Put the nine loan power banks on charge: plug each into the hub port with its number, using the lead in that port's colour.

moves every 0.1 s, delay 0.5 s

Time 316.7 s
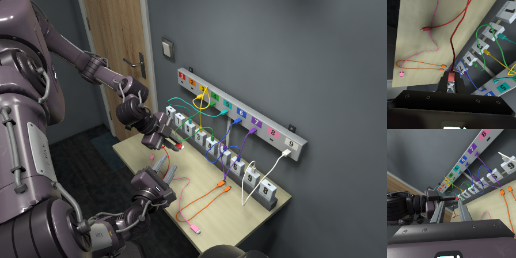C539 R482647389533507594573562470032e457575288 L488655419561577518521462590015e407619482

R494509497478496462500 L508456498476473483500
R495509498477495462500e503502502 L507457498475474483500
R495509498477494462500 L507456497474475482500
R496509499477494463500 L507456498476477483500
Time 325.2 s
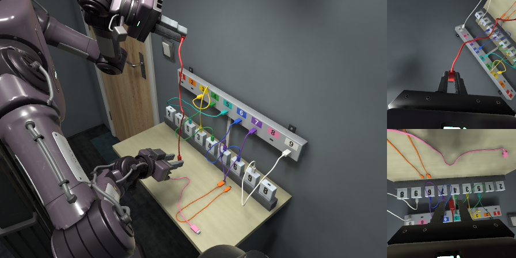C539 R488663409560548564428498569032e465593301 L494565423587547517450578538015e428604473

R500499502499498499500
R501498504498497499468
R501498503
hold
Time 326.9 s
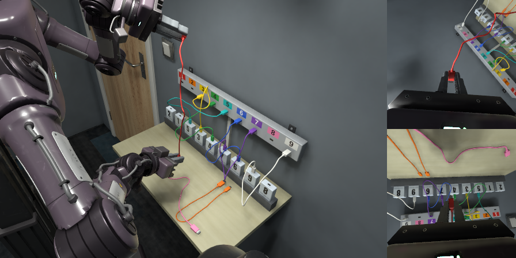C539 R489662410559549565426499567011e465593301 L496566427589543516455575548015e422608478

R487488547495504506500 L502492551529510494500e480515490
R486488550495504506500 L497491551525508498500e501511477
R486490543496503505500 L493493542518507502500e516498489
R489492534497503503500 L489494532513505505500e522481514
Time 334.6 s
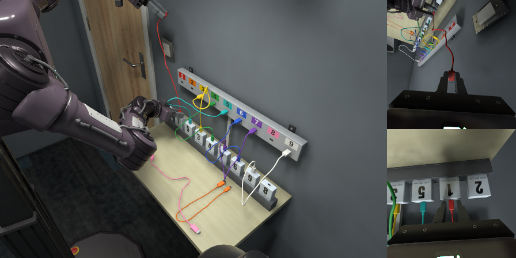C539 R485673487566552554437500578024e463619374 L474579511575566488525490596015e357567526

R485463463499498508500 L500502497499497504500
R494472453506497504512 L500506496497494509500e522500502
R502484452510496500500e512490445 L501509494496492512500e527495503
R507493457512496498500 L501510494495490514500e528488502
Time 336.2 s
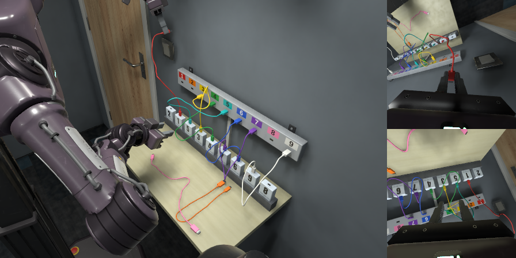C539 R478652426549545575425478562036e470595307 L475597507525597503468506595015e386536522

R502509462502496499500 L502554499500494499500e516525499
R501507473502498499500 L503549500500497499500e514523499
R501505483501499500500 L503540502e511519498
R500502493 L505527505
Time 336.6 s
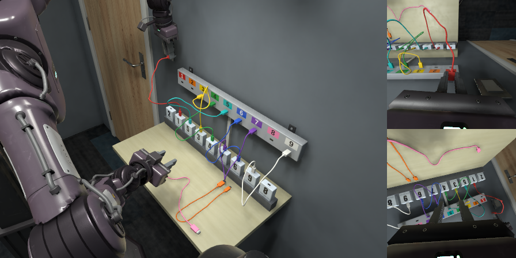C539 R481658403544541580421475556036e464582295 L478620503512599509443499582015e398537518

R499500498 L505515506
L502506504
L499501501
hold
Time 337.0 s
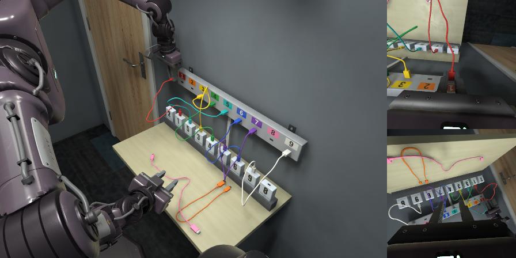C539 R482662387540539583419473552036e459572289 L480644503512599510437500577015e406549518

hold
hold
hold
hold
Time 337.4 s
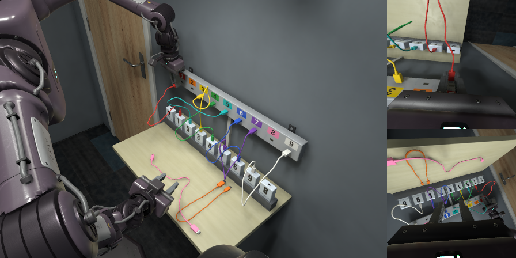C539 R483662387540539583419473551036e459572289 L482649505512599510437500577015e407551517

hold
R499500502 L498499502
hold
R499499502
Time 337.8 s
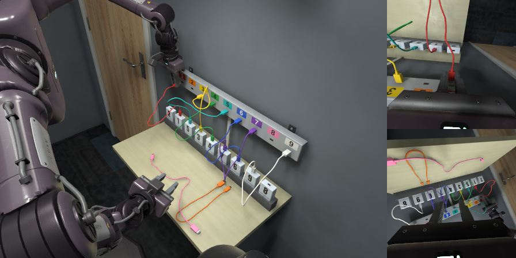C539 R483663387540539583419473552036e459572289 L482649505512599510437500577015e407551517

L499500501
hold
hold
hold
L500499502499500501500
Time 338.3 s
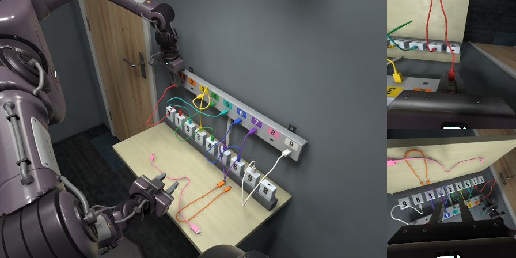C539 R483663387540539583419473552036e459573289 L481649505512599510437500577015e407551517

L501499504498500502500
L501500504498500502500
L501500503
hold
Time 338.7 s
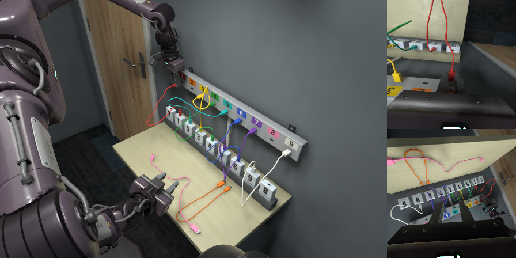C539 R483663387540539583419473552036e459573289 L482649506512599510437500577015e407551517

hold
hold
L499499501
L500499503
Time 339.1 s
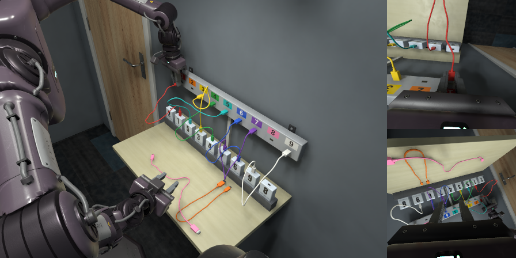C539 R483663387540539583419473552036e459573289 L483649507510599508437500577015e409551516

L501500503
L501500502
L502500503
L504500504
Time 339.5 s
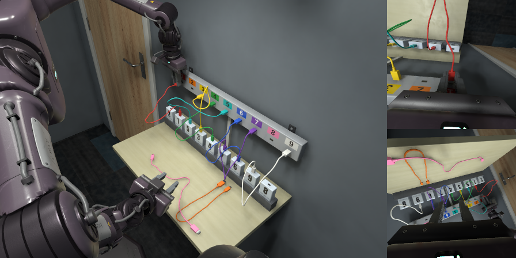C539 R483663387540539583419473552036e459573289 L483649507510599508437500577015e409551516

L505500505
R499500501 L505500506
L505500506
hold
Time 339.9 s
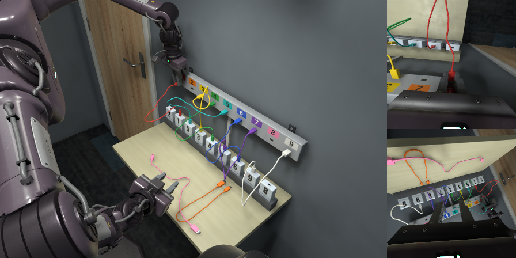C539 R483663387540539583419473552036e459573289 L484649508509599508437500577015e410552516

hold
hold
L503500505
L505500506
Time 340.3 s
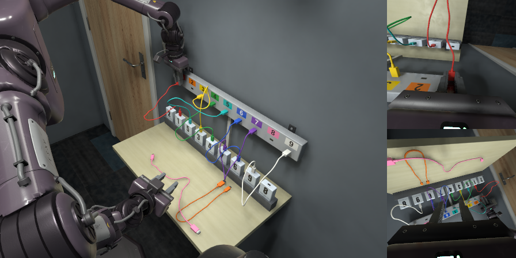C539 R482663387540539583419473552036e459573289 L485649509509599507437500577015e411552515

L506500507
L507500508
L505500506
L503500504
L500500502
L499500501501500498500
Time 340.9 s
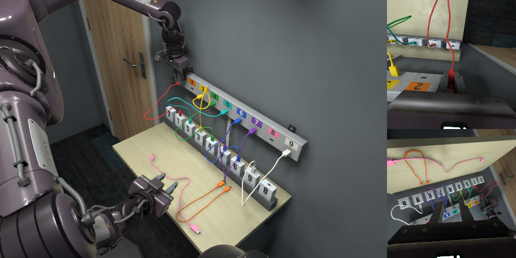C539 R482663387540539583419473552036e459573289 L485649509508599507437500577015e412552514

L498500500
hold
hold
L498500501500500500513
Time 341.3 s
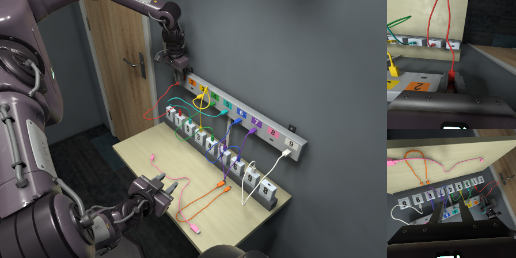C539 R482663387540539583419473552036e459573289 L485649509508599507437500577015e411552515

hold
hold
hold
hold
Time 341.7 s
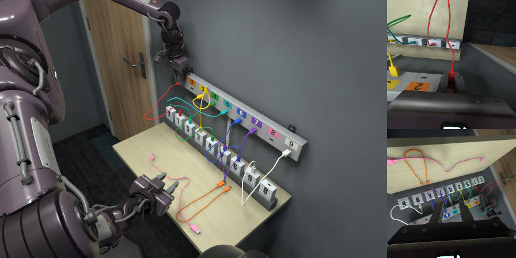C539 R483663387540539583419473552036e459573289 L485649509510599508437500577015e410552515

L499499500
R499500500500499499492 L499497499
R501502498495498497500 L498491499
R503505497490497495500 L496482498
R505509495483495492500 L494471496e494484501
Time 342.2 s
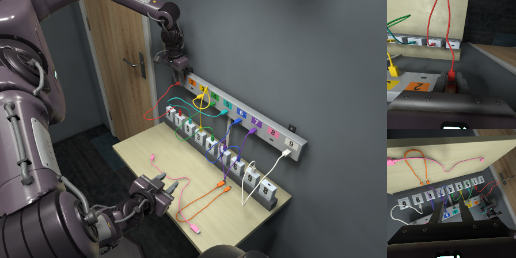C539 R483663387540539583419473552036e459573289 L485649509510599508437500577028e410552515

R506512493477492489500 L490464493500501499500e489480503
R507515491472489488500 L482465487499505494500
R509517490469486488500 L475472483498510488500
R509517490467484489500 L473490483498516482500
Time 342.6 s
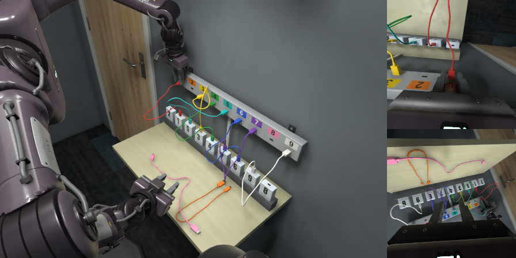C539 R483664387539542582417478551036e459572289 L485646509510599508437500577028e410551516

R510516489467482490500 L473506484499520477508
R510516489468480492500 L474514484501521474500
R510517488468479495500 L475515484503520473500
R509517487469479497500 L474515484506521474500
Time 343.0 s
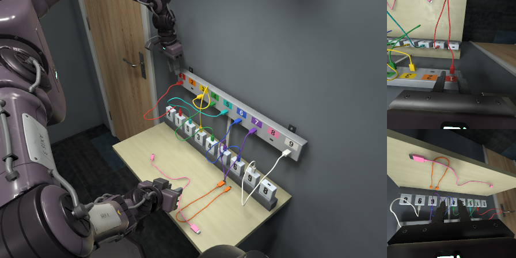C539 R488671383537566565408514537028e458568288 L478631503520598506443506582028e396544521

R510516486469478498500 L472515485510522475500
R510516486469476501500e532518533 L469515489515524479500
R509514487471477503500e534517539 L466516494520526484500
R508512488474479504500 L465517497524527489500
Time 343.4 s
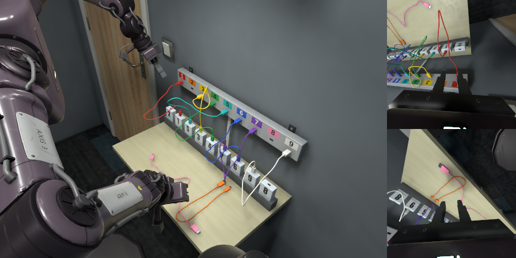C539 R492678378532587537407535496028e462571291 L467635496554584496476520595028e363556527

R506511489477482506500 L465517499527528493500e474496486
R504509491483487505500 L466517501528528495500e480493488
R502506494488491504500 L467517501528528497500e483494489
R500503496494495503500 L467516501527528497500
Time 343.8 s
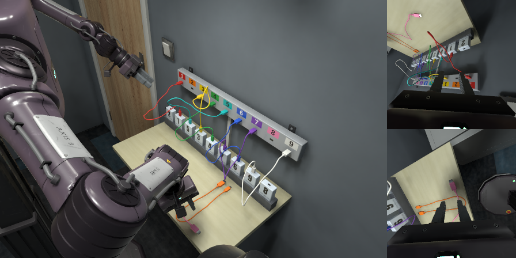C539 R497685372525597505417524450028e475578303 L454642492575565488515500599036e336563520

R499501498498498501500 L467515501527528497500
L467515501527528496500
L468515501525528496500
L472514501522525496500
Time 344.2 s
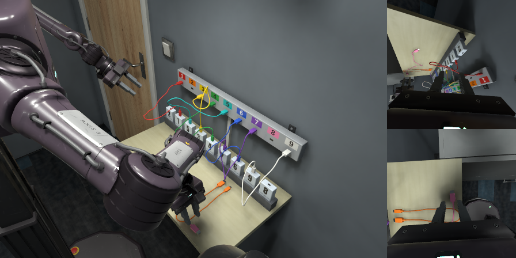C539 R500689369520597484429503430028e482583316 L440649492574565484552460576036e326561514

L476511501519521496500
L482508500514516497500e496498496
L488506500509511498500
L494502500505505499500
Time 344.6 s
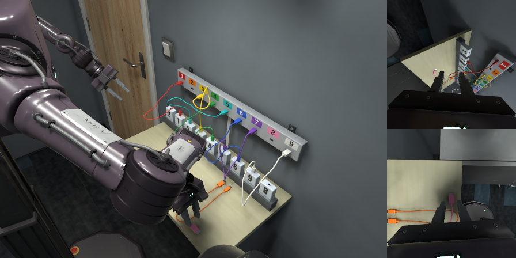C539 R500689368519597482430501428028e483583317 L425656493570568479571436528036e320558509

hold
hold
hold
hold
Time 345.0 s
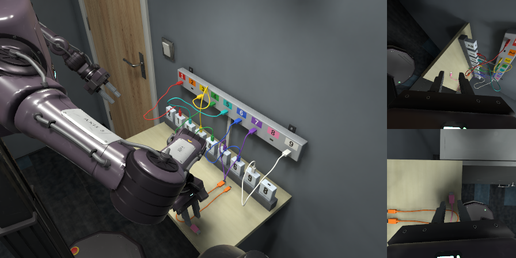C539 R500689369519597482430501428028e483583317 L417660494568570477571430495036e318556507

hold
R499499498 L500500498
hold
L500499498
R500500499
hold
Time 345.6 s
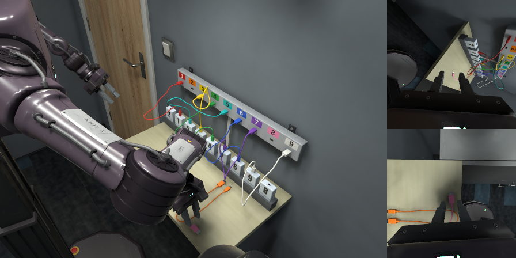C539 R500689369519597482430501428028e483583317 L417660494568570478571430494036e318556507

R499501499
R500505498499501500500
R501511498499502500500
R502516498499503501500
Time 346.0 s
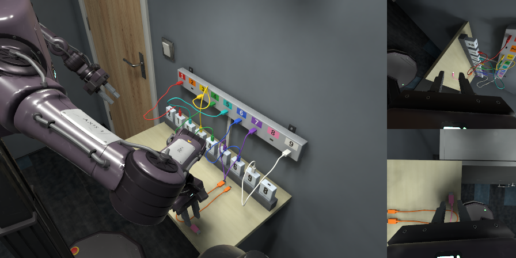C539 R500689368519597482430501428028e483583317 L417660493568570478571430494036e318556507

R503518498499503501500
R502516497
R501511497
R500505498
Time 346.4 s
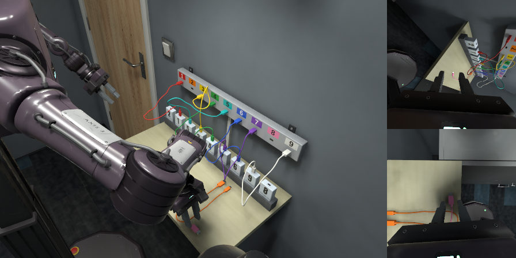C539 R500692368519596481429500429028e483584318 L417660493568570478571430494036e318556507

hold
hold
R500500499500500499472
hold
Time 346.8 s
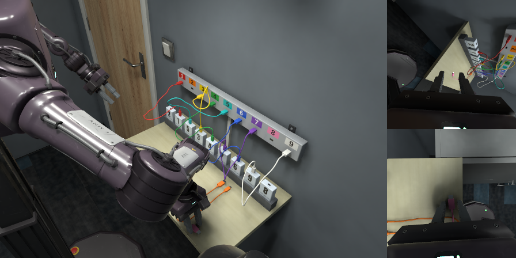C539 R502698367517596480427498431028e483587321 L417661493568570478571430494036e318556507

R499500500500500500500
hold
hold
hold
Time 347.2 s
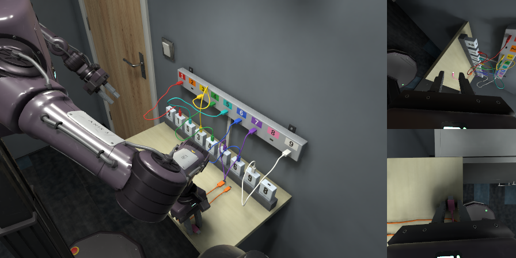C539 R502699367518596479427499431028e483587321 L417660493568570478571430494036e318556507

hold
hold
R499490499
R499480501
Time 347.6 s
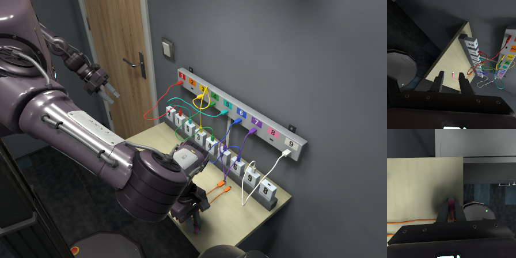C539 R502699367518596479427499431015e483588321 L417660493568570478571430494036e318556507

R496471510503498499500
R491465520506497498500
R487461529508495498500
R485460535510494497500
R485459537511494497500
R484459537510494496500
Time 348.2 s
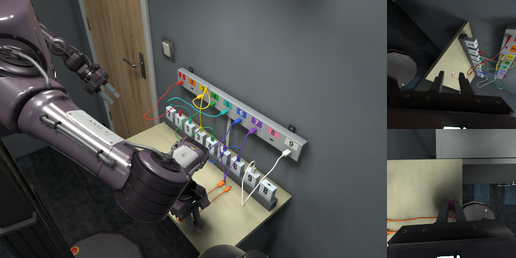C539 R501693368518596480428499431015e483584319 L417660493568570478571430494036e318556507

R484460538510493496500
R484460538511493496500
R484459537511494496500e509487514
R484459537510494495500e514481520
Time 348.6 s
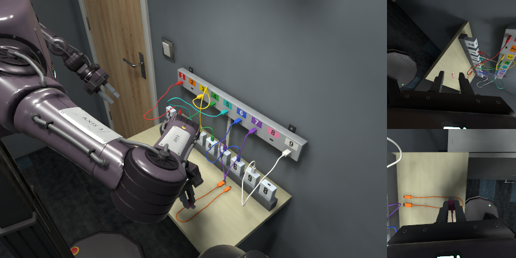C539 R496676382523597495433512426015e483580316 L417660493568570478571430494036e318556507

R484459538510494495500e515475524
R484459538510494495500e514469527 L500500499500501500496
R484459537510494495500e512466529 L502501497503506500500
R484458537510494494500e509466531 L505502495506511500500
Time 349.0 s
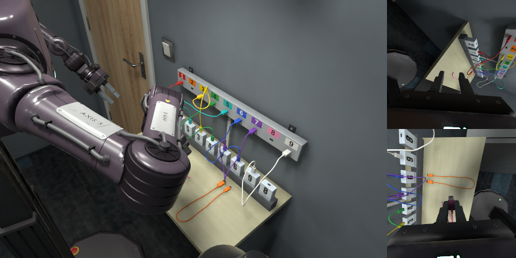C539 R489658399528595513442528423015e487576320 L417661493568570478571430494036e318556507

R484458537510494494500e506463533 L508504492510518499500
R484458536510494494500e503460533 L512505489513524498500
R485458533509494494500e498461529 L514506487515529497500
R487458529508495495500e494462524 L516507486515533495500
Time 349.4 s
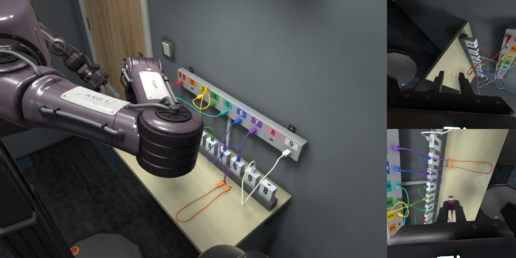C539 R483642414533590528451542424015e492567329 L417661493567570477571430493036e319556508

R491459518505497497500e491463512 L516507485515534494500
R495461508503499498500e489463500 L516506486514534493500
R498463501e487466492 L516506485512535491500
R499463498e488474488 L516507483512534489500
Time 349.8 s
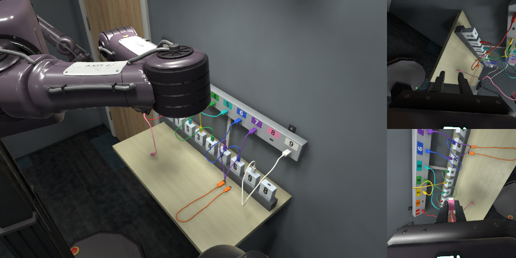C539 R476624430538581544462557427015e494550344 L421663490562573470564432466032e324558512

R499461498e490481487 L517509479513531483500
R499459499e487477485 L516511473514527476500
R499458499e484475484 L510512469515515472500
R498458498e482477484 L504511468513502470500
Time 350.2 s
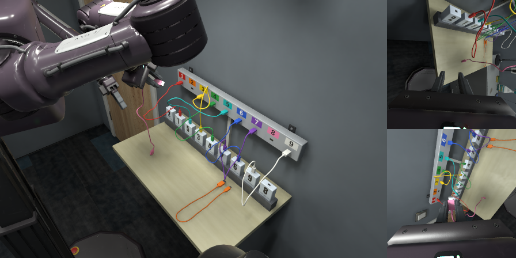C539 R472604440540575553469565431015e489529349 L429666484548576457524441423032e340564522

R498460498e481479484 L499508470510493471500
R499463498e484484487 L497506472507489472500
R500468499e490490492 L497505474506489473500
R502476499e492492494 L497505476505489475500e517558481
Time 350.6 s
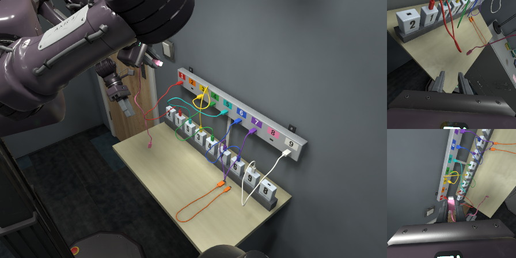C539 R473587440540575553469565431015e482519342 L437671475550572451472460413032e350569525

R502485499e493493495 L497504480504490478500e509554476
Re496496497 L496502485503493484500
R498498498 L497500490502496490500
L498500495501498495500
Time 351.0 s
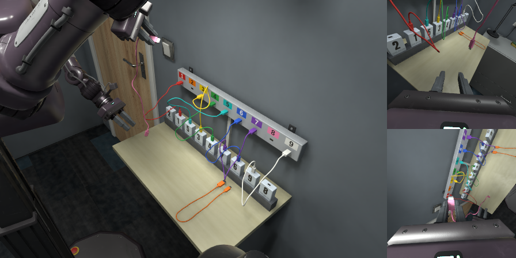C539 R472570440540575553469565431015e475511337 L437675462580550466468486406032e357584523

hold
hold
hold
hold
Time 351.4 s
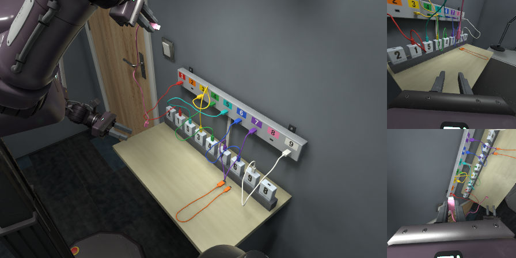C539 R472565440540575553469565431015e473509335 L437676454594526478477499403032e359602514

hold
hold
hold
R499499498
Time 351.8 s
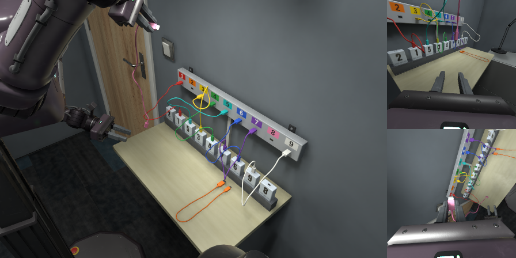C539 R472565440540575553469565431015e473509335 L436677454595524479478500402032e360603514

hold
hold
hold
R499499498
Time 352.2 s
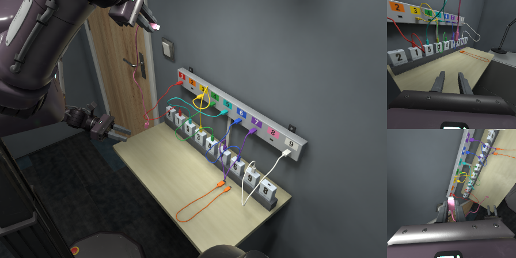C539 R472565440540575553469565431015e473509335 L436677454595524479478500402032e360603514

hold
hold
hold
hold
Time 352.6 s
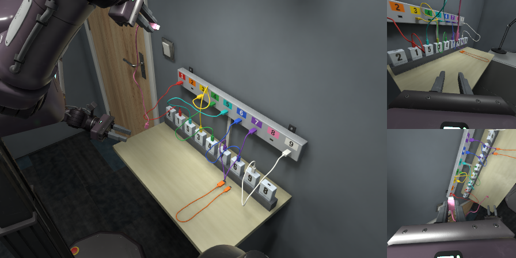C539 R472565440540575553469565431015e473509335 L436677454595524479478500402032e360603514

hold
hold
hold
hold
hold
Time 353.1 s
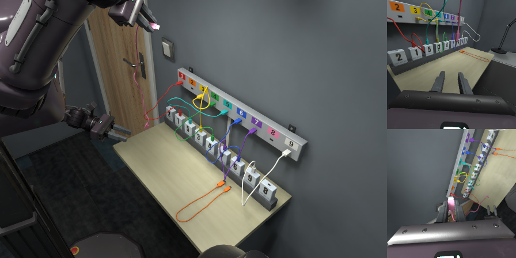C539 R472565440540575553469565431015e473509335 L436677454595524479478500402032e360603514

L501498500502502503500
L503497501505506506500
L506496503509510509500
L508494504511514512500
L509492504512518513500
L509491504512521513500
L510490504511524513500
L511489504509525512500
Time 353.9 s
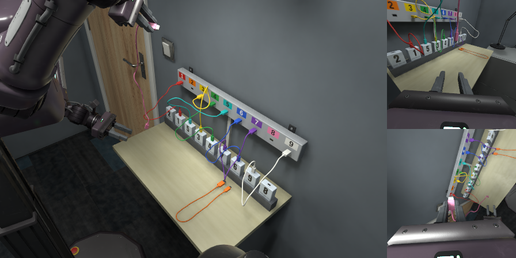C539 R472565440540575553469565431015e473509335 L438676455590534473470505405032e359596518

L512487503507526511500
L513486502505527510500
L515485501503528508500
L517484500501529507500e548488502
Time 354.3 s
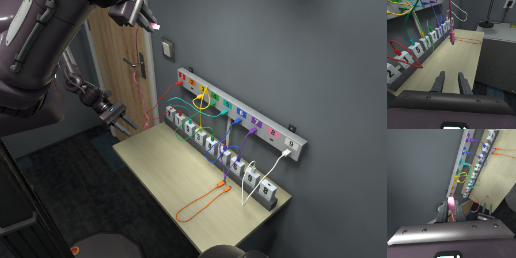C539 R472565440540575553469565431015e473509335 L442672457571555456441513420032e357579525

L518483499499529506500
L518482496497527505500
L514485484496521503500
L509489473497513502500
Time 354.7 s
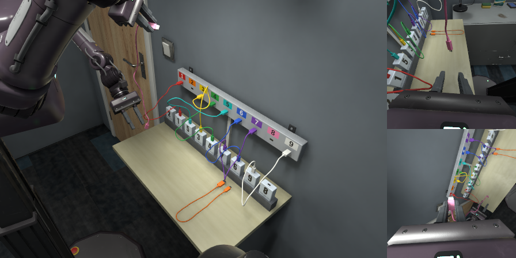C539 R472565440540575553469565431015e473509335 L448666459541568439413508451032e366572527

L504494471498506501500
L501497477
L499499486
hold
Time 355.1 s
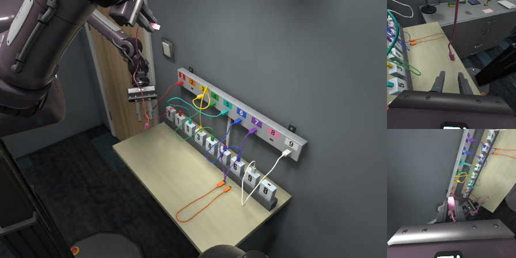C539 R473565440540575553469565431015e473509335 L456659456510567426401500487032e387568525

L500500499
hold
hold
hold
